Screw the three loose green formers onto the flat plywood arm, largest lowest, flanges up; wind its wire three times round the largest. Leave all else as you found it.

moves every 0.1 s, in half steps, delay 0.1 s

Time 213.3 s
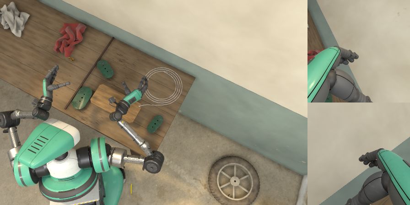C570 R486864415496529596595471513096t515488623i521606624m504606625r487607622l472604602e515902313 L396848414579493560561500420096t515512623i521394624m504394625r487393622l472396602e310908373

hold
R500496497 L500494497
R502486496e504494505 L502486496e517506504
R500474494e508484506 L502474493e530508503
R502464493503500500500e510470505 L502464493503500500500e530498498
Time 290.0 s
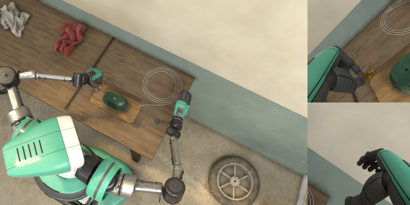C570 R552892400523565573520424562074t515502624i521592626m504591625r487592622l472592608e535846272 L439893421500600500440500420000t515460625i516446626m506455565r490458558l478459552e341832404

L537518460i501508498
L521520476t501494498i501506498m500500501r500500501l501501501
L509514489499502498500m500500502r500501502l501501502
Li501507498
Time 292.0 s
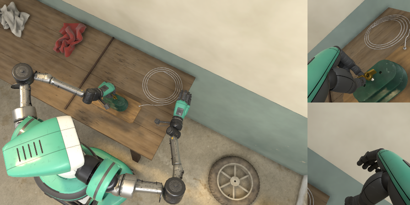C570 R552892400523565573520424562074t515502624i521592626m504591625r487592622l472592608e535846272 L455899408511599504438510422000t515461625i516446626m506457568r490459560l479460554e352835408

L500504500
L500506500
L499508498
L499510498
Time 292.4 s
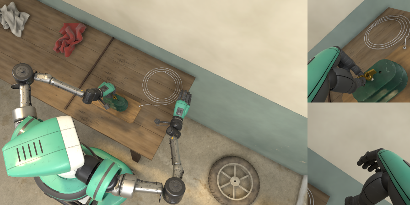C570 R552892400523565573520424562074t515502624i521592626m504591625r487592622l472592608e535846272 L455901408511599504438510422000t515461625i516446626m506457568r490459560l479460554e353836408

L500508500
L500506500
L500504500
hold
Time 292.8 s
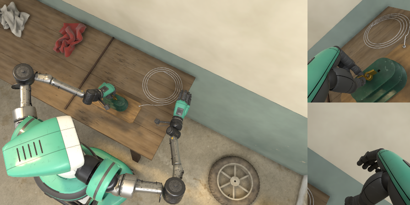C570 R552892400523565573520424562074t515502624i521592626m504591625r487592622l472592608e535846272 L455903408511599504438510422000t515461625i516446626m506457568r490459560l479460554e353837408

L500500500
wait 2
Lt500497499i500503499
Lt499500500i500501500
Lt500501500i500499500
Lt500502500i500498500
Li500498500
Lt500503500i499497500
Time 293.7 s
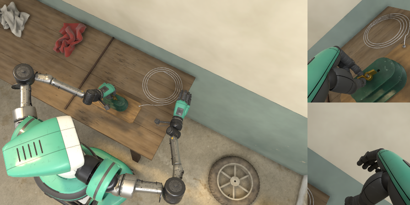C570 R552892400523565573520424562074t515502624i521592626m504591625r487592622l472592608e535846272 L455903408511599504438510422000t515463625i516444626m506456568r490459560l479460554e353837408

Lt500507500i499492500m500500502r500500502l500500502
Lt500508500i499492499l500500503
Lm500499503
Lt500502500m500500502r500500502
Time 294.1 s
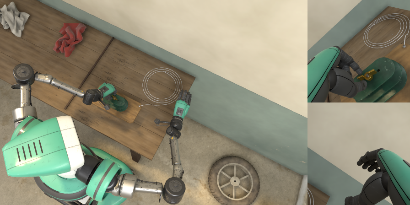C570 R552892400523565573520424562074t515502624i521592626m504591625r487592622l472592608e535846272 L455903408511599504438510422009t515470625i515437625m506456570r490459562l479460557e353837408

Li500499500m500500502l500500502
Lm500500502r500500502
L500488500m500500502r500500502
L500470500l500501501
L504462502505500496500m500500502r500500502
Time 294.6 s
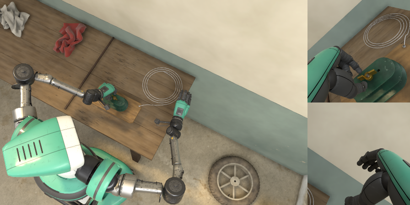C570 R552892400523565573520424562074t515502624i521592626m504591625r487592622l472592608e535846272 L455901408511599504438510422010t515471625i515436625m507456573r490459564l478460559e352836408

L510472502512500489500r500501501
L515484505518498484500
L515494508518498481500r500501501e501508502
L514498507517500483500
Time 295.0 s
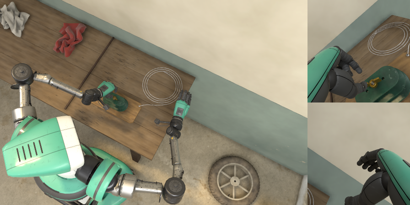C570 R552892400523565573520424561074t515502624i521592626m504591625r487592622l472592608e535846272 L457896409519597514440523423010t515471625i515436625m507456575r490460566l478461559e352836408

L511498504512500487500
L507498502509500492500
hold
hold
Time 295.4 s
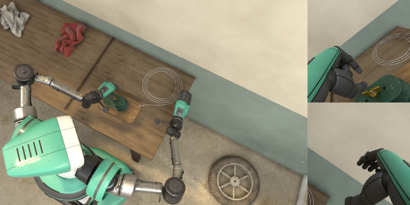C570 R552892400523565573520424562074t515502624i521592626m504591625r487592622l472592608e535846273 L460895410527594522442534426010t515471625i515436625m507456575r490460566l478461559e353838408

hold
Lt505498500i500497501
Lt528486496i499477501m499498517r500501506l501500502
Lt546468484i502448492m497473544r498492533l500502514
Lt545452468i508437480m495421544r495450553l493479540
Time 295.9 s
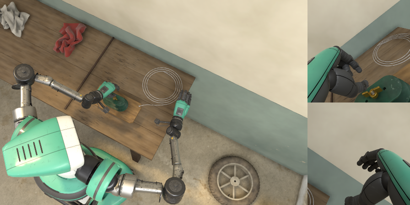C570 R552892400523565573520424562074t515502624i521592626m504591625r487592622l472592608e535846273 L460895410527594522442534426009t533463624i515421627m506456585r491461571l479461561e353838408

Lt520445458i507449474m495395507r492406531l481436537
Lt494453462i509472479m501421483r494405496l478418508
Lt489474478r497443476l487443489
Lt493492495i503500500m503494494l498480488
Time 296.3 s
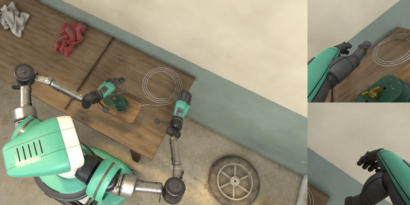C570 R552892400523565573520424562074t515502624i521592626m504591625r487592622l472592608e535846273 L460895410527594522442534426030t564401577i524360601m502352607r482364607l459392597e353838408

Lt499508507i495522518m500521514r500502501
Lt494522513i491555529m500568519r502543521l502516509
Lt481535512i492579521m501598487r506589506l511557508
Lt467542501i497568507m502579458r507591467l517574479
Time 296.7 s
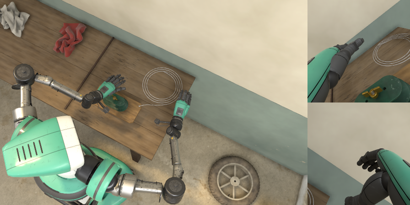C570 R552892400523565573520424562074t515502624i521592626m504591625r487592622l472592608e535846273 L460895410527594522442534426001t560412586i518395624m504397625r483384616l461394597e353838408

Lt464544496i501538498m502537457r505556450l513555461
Lt467544495i500514497m501508479r502516465l509520464
Lt472541492i499506499l503502484
Lt472542490m500501498r501500494l501500495
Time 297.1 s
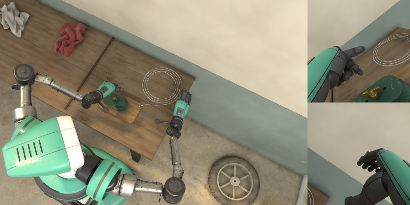C570 R552892400523565573520424562074t515502624i521592626m504591625r487592622l472592608e535846273 L460895410527594522442534426000t552413591i515441627m506456579r490460571l477461563e353838408

L503508497t473542489i498505499m500500496l500500497
L506524495t475541490r500500497l500500499
L506536495t486545484m500500498
L503538497t490532495i499506498m500500499
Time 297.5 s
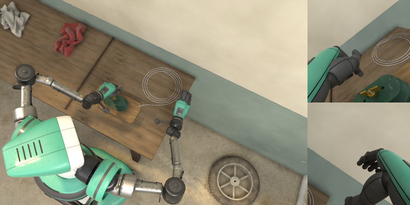C570 R552892400523565573520424562074t515502624i521592626m504591625r487592622l472592608e535846272 L461899409527594522442534426000t533436583i516447626m506456575r490460567l477461560e355841409

L502528493t495510500i498503499
L507514483t498503499m500500499e514502504
L506502476t499502498
L503498473
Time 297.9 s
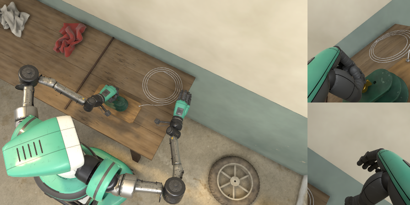C570 R552892400523565573520424562074t515502624i521592626m504591625r487592622l472592608e535846272 L462904407527594522442534426000t526455581i517451625m506456575r490460566l478461560e358842409

L495500473t498501499
L487500476t498501500i499501500
L481500482t498500500
L475500487t498500500
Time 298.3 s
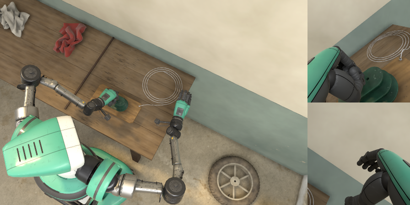C570 R552892400523565573520424562074t515502624i521592626m504591625r487592622l472592608e535846272 L460903402528594522442534426000t524456580i517449626m506456574r490460566l478461560e358843409

L472500492t498500500i500503499
L473500502i500503499
L475500511t499500500i500503499e469496495
L480500520t499500500i500502499e472492495
